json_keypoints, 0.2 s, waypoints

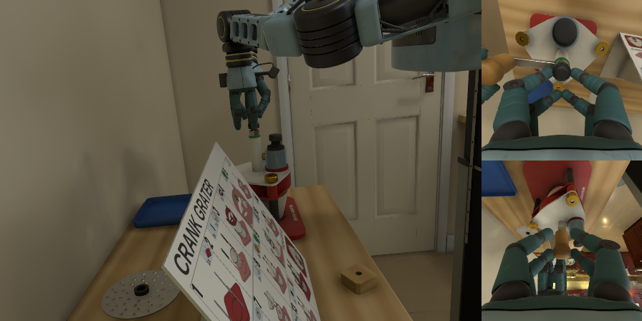R 460 -170 269, 1 53 -85, -100 2 0, 23, tips 19 -20 131, 19 20 131, -19 21 131, -19 -21 131. L 481 -62 256, 0 0 -100, -10 100 0, 22, tips 18 19 130, 19 -19 131, -19 -7 127, -19 7 127. Base. Camera 485 810 414, 2 -96 -27, -99 1 -10
{"right": {"points": [458.3, -233.9, 371.2, 481.2, -170.9, 269.4, 438.0, -170.1, 269.4], "thumb": [18.6, -19.7, 131.3], "index": [18.6, 19.7, 131.2], "middle": [-18.6, 20.8, 131.1], "ring": [-18.6, -20.7, 131.1]}, "left": {"points": [480.9, -62.0, 376.1, 478.6, -41.4, 256.0, 482.7, -83.4, 256.1], "thumb": [18.4, 19.2, 130.4], "index": [18.6, -19.3, 130.8], "middle": [-18.6, -6.8, 126.7], "ring": [-18.6, 6.6, 126.8]}, "base": [0.0, 0.0, 0.000]}

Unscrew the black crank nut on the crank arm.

{"right": {"points": [458.3, -233.8, 371.3, 481.3, -170.8, 269.5, 437.9, -170.0, 269.4], "thumb": [18.6, -19.9, 131.3], "index": [18.6, 20.4, 131.0], "middle": [-18.6, 9.9, 128.1], "ring": [-18.6, -9.7, 128.1]}, "left": {"points": [481.3, -62.4, 376.4, 479.2, -38.4, 256.4, 482.7, -86.9, 256.5], "thumb": [18.4, 23.2, 130.4], "index": [18.6, -23.3, 130.8], "middle": [-18.6, -10.8, 126.7], "ring": [-18.6, 10.6, 126.8]}, "base": [0.0, 0.1, 0.000]}
